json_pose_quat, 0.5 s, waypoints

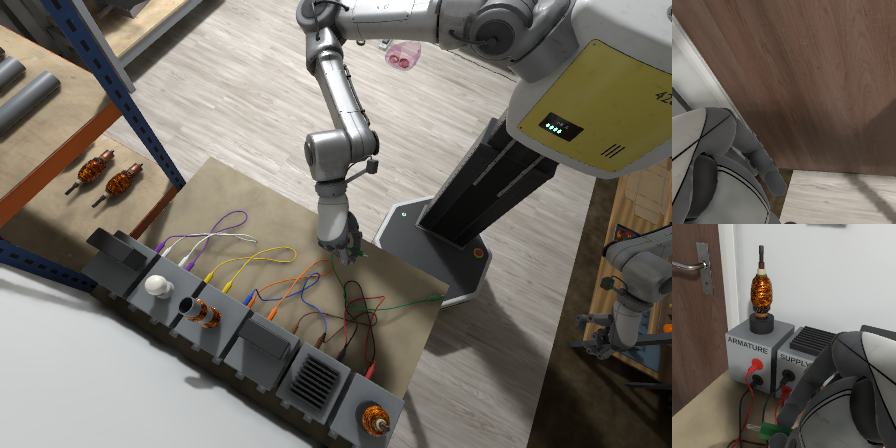R 481 -282 1011, -3 53 -85, 98 17 7, 0, tips 18 39 122, 19 60 123, 7 48 68, -11 47 60. L 328 330 848, 12 -17 -98, -82 -57 0, 13, tips 16 -30 122, 18 -71 124, 7 -47 80, -11 -43 71. Base. Camera 739 -255 1720, -38 -13 -92, -48 87 8
{"right": {"position": [0.481, -0.282, 1.011], "rotation": [0.189, -0.612, -0.741, -0.203], "gripper": 0.000, "thumb": [0.018, 0.039, 0.122], "index": [0.019, 0.060, 0.123], "middle": [0.007, 0.048, 0.068], "ring": [-0.011, 0.047, 0.060]}, "left": {"position": [0.328, 0.330, 0.848], "rotation": [0.050, 0.883, -0.458, 0.092], "gripper": 0.013, "thumb": [0.016, -0.030, 0.122], "index": [0.018, -0.071, 0.124], "middle": [0.007, -0.047, 0.080], "ring": [-0.011, -0.043, 0.071]}, "base": [0.000, 0.000, 0.000]}

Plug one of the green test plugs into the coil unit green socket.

{"right": {"position": [0.504, -0.385, 1.016], "rotation": [0.131, -0.794, -0.527, -0.273], "thumb": [0.020, 0.061, 0.112], "index": [0.023, 0.041, 0.112]}, "left": {"index": [0.017, -0.072, 0.124]}}
